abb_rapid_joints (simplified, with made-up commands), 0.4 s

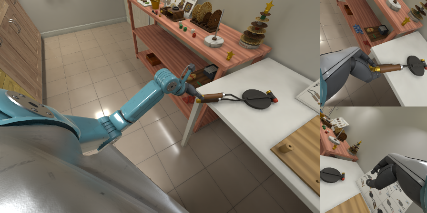R joints 51 24 -8 111 30 -80 8, 624 -240 290, 49 11 -87, 84 19 50, 12, tips 15 28 124, 15 67 126, 6 44 74. L joints 25 17 -14 107 25 -74 98, 573 152 67, 36 -79 -49, -59 -60 54, 6, tips 15 -32 124, 16 -62 125, 7 -45 63. Torso joints 274. Base. Head 38 52. Camera 140 46 521, 48 38 -79, 62 -79 0
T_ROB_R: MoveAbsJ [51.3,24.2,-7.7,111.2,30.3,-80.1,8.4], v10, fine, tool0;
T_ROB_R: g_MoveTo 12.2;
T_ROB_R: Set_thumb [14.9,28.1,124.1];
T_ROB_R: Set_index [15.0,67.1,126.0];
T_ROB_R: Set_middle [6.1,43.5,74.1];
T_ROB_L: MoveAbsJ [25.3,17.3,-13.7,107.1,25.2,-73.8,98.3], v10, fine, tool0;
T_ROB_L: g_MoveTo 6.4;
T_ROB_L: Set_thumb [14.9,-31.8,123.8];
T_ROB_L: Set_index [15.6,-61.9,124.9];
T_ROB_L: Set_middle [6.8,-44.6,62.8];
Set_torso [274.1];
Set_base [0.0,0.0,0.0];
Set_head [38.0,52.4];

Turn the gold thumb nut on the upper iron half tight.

T_ROB_R: g_MoveTo 12.3;
T_ROB_R: Set_thumb [14.9,28.0,124.8];
T_ROB_R: Set_index [15.6,66.8,126.0];
T_ROB_R: Set_middle [6.0,43.9,74.0];
T_ROB_L: MoveAbsJ [21.4,17.4,-18.2,111.6,10.3,-67.0,97.3], v50, fine, tool0;
T_ROB_L: g_MoveTo 0.0;
T_ROB_L: Set_thumb [20.3,-69.3,104.9];
T_ROB_L: Set_index [23.1,-26.2,105.6];
Set_base [0.1,-0.2,0.0];
Set_head [38.1,52.4];
